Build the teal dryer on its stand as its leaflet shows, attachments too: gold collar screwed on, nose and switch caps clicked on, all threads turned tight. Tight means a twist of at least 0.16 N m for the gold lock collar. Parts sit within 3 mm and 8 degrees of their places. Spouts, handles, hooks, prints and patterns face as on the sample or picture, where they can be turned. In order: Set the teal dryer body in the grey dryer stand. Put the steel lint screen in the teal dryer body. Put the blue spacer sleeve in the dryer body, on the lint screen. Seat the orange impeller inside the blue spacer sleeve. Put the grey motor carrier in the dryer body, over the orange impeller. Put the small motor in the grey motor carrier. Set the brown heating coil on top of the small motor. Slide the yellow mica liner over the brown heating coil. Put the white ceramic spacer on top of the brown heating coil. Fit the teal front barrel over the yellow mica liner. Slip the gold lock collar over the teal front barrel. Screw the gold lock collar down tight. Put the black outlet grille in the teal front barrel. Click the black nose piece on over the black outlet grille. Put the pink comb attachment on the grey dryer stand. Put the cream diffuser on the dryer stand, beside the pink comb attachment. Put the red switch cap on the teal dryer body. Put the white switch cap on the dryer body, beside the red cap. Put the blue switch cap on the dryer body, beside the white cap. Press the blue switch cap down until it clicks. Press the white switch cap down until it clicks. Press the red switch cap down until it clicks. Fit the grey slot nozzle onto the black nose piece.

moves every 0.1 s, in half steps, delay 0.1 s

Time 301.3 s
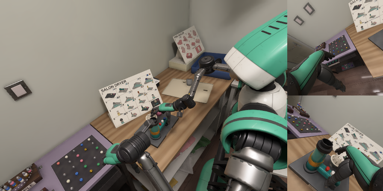C536 R499668417466594505414467540096t515490624i523604625m506605625r490540566l479539560e584617475 L461628325500600500586500448096t515512623i521394624m504394625r487393622l472396602e524639270

R533494558499498496500t500511500i500490500m500488500
R544492576500498494500t500505500i500496500m500495500e581480545
R552494586498498493500t500505500i500497500m500495500e596476543
R553494589498498493500t500504500i500499500m500499500e606478537
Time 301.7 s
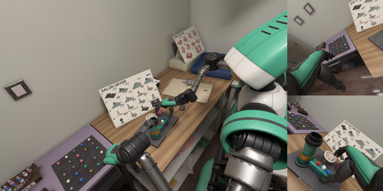C536 R507667431469595504413470539071t515504624i523589626m506591625r490540566l479539560e602613484 L461628325500600501586500448096t515512623i521394624m504394625r487393622l472396602e524639270

R555494591500498492500t500515500i500494500m500494499r500501498l500500498e611482528
R555494591500498492500t500501500i500501500m500499500r500501500l501500500e609484518
R553494591498498491500i501500500m500498500e608486509
R553496591498498491500r500500501l500500501e602492499
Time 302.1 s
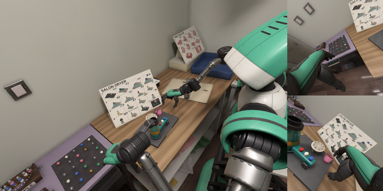C536 R518666448474596503411474538058t515513625i523585626m506587625r490541565l479539559e620610488 L461628325500600501586500448096t515512623i521394624m504394625r487393622l472396602e524639270

R554496593500498494500e600492492
R554496593500498494500
R553496591498498491500
R553494591500498492500
